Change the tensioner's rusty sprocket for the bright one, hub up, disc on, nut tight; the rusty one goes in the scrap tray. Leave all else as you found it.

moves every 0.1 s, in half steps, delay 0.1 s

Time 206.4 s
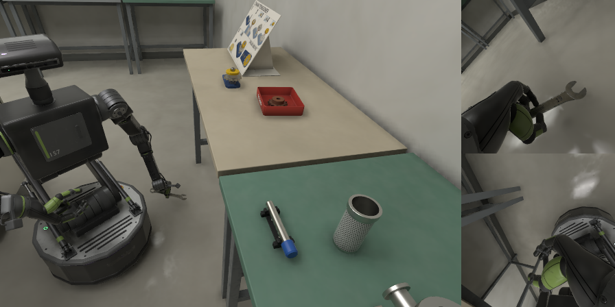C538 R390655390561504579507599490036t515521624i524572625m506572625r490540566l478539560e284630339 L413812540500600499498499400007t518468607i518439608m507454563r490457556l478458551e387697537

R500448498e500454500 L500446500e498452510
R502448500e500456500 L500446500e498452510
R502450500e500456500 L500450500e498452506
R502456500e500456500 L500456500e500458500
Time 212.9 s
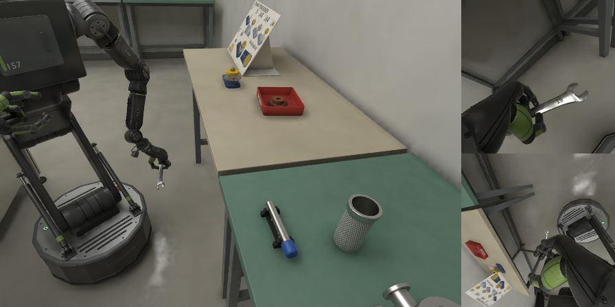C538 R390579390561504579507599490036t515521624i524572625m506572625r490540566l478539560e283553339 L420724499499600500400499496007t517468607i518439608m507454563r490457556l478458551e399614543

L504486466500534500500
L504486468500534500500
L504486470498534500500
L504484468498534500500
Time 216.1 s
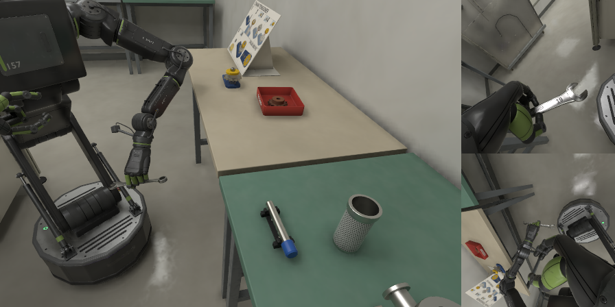C538 R390579390561504579507599490036t515521624i524572625m506572625r490540566l478539560e283553339 L423668418501600501520499598007t517468607i518439608m507454563r490457556l478458551e455583503

L520414480500536502500
L522412488500534500500
L526410492500534500500
L526412498500534500500
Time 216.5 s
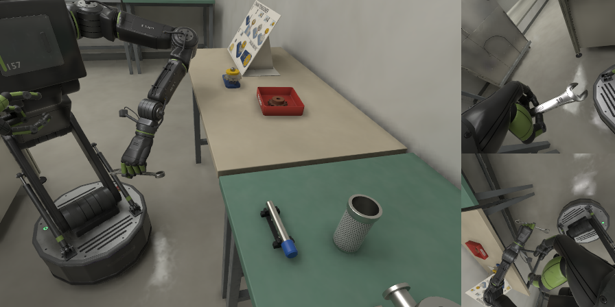C538 R390579390561504579507599490036t515521624i524572625m506572625r490540566l478539560e283553339 L428650415501600501544499590007t517468607i518439608m507454563r490457556l478458551e461564498

L526410498500534502500
L524408498500534502500
L524410498500534500500
L526410498500532500500
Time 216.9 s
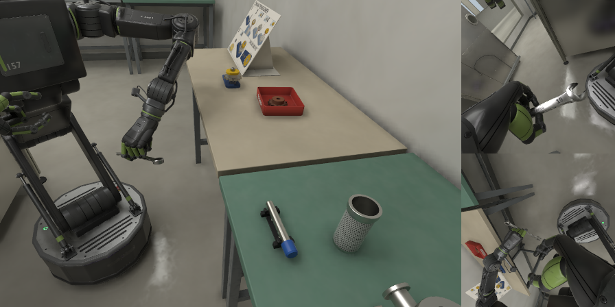C538 R390579390561504579507599490036t515521624i524572625m506572625r490540566l478539560e283553339 L433631414501600500565499576007t517468607i518439608m507454563r490457556l478458551e461557500

L526410498500532500500e502472488
L524412498500534500500e500470480
L524410498500534500500e500468478
L526412498502534500500
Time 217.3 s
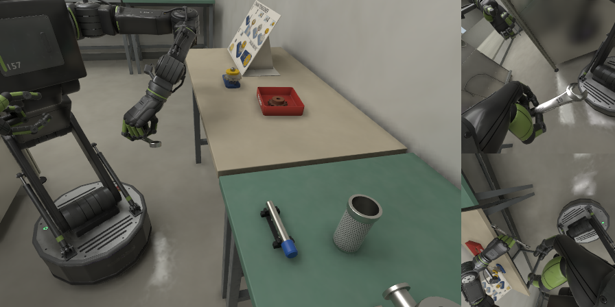C538 R390579390561504579507599490036t515521624i524572625m506572625r490540566l478539560e283553339 L439612413501600500582499558007t517468607i518439608m507454563r490457556l478458551e462551498

L526412500502532500500
L524414498500532500500
L520426500500528500500
L516442500502522500500e496472472
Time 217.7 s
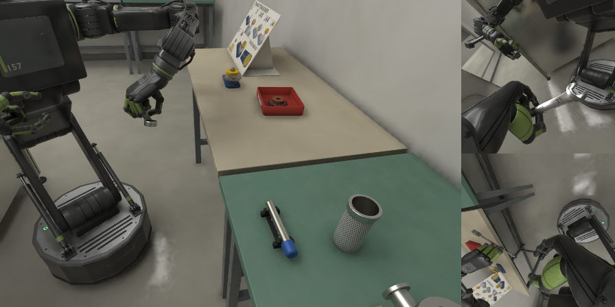C538 R390579390561504579507599490036t515521624i524572625m506572625r490540566l478539560e283553339 L445594412501600499593500537007t517468607i518439608m507454563r490457556l478458551e461546491

L510468500e498484478
L502488500e500496490
L498500502500500500500e500500496
hold
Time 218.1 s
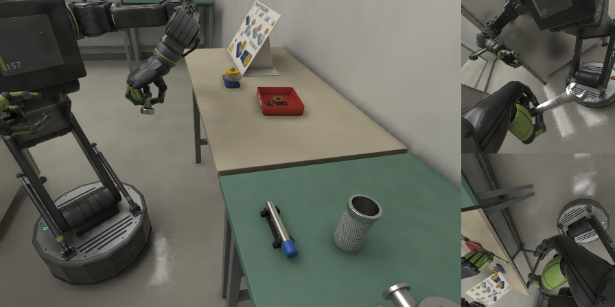C538 R390579390561504579507599490036t515521624i524572625m506572625r490540566l478539560e283553339 L446589412501600500595499530007t517468607i518439608m507454563r490457556l478458551e461544489

hold
hold
hold
L500496502
L500496504
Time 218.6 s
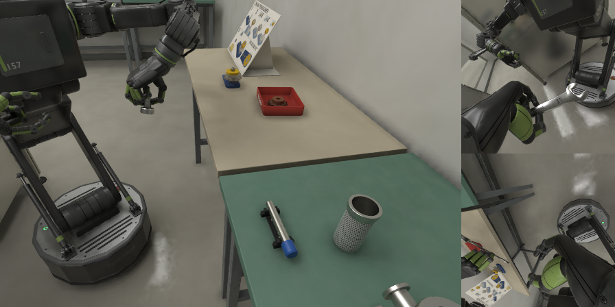C538 R390579390561504579507599490036t515521624i524572625m506572625r490540566l478539560e283553339 L446589412501600500595499530007t517468607i518439608m507454563r490457556l478458551e461544489

hold
hold
hold
B503502502
B510507506
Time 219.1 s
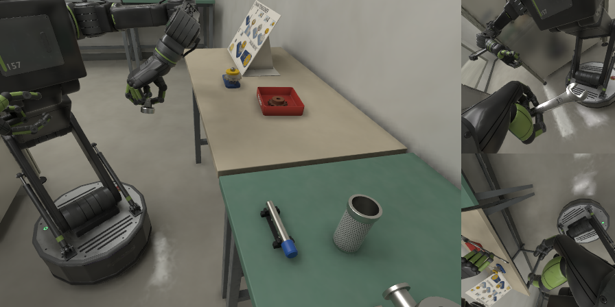C538 R390579390561504579507599490036t515521624i524572625m506572625r490540566l478539560e284553339 L446589412501600500595499530007t517468607i518439608m507454563r490457556l478458551e461544490

B520514513
B531521520
B540527525
B547532529
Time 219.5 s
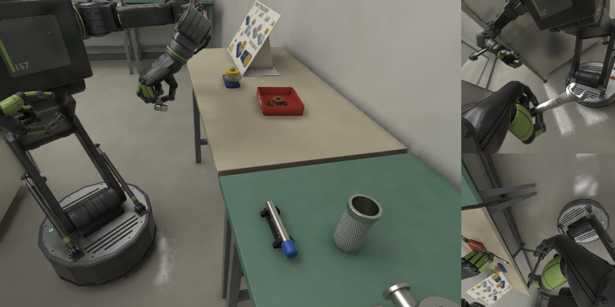C538 R404579391557504582508599490036t515521624i524572625m506572625r490540566l478539560e306553334 L460588416501600500594499534007t517468607i518439608m507454563r490457556l478458551e474544494

B550535532
B552537533
B552537533
B549534531
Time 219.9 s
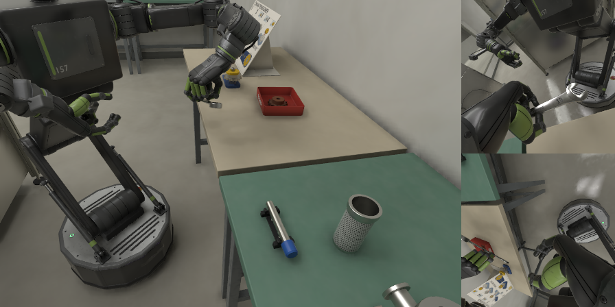C538 R438579394549504587508599491036t515521624i524572625m506572625r490540566l478539560e345553328 L491589424501600500590499543007t517468607i518439608m507454563r490457556l478458551e497544504

B543530528
B537526524
B529520518
B518512511
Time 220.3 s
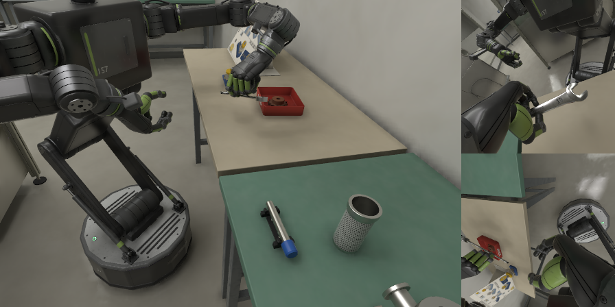C538 R465579400542504591509599492036t515521624i524572625m506572625r490540566l478539560e374553327 L516589435500600500587500550007t517468607i518439608m507454563r490457556l478458551e513543514

Lt502496497 B507505505
L490494498502500498500
hold
hold
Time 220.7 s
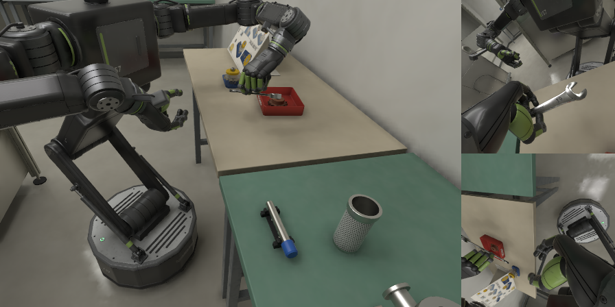C538 R469579401540504591510599492036t515521624i524572625m506572625r490540566l478539560e377553327 L519588437501600500586499551007t518468607i518439608m507454563r490457556l478458551e515543515

hold
hold
hold
hold
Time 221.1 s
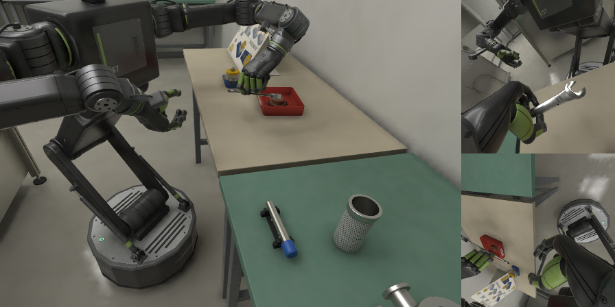C538 R470579401540504591509599492036t515521624i524572625m506572625r490540566l478539560e378553327 L519589436501600501586499551007t518468607i518439608m507454563r490457556l478458551e515543514

hold
hold
L502524502504502502500
L506550502508502504500
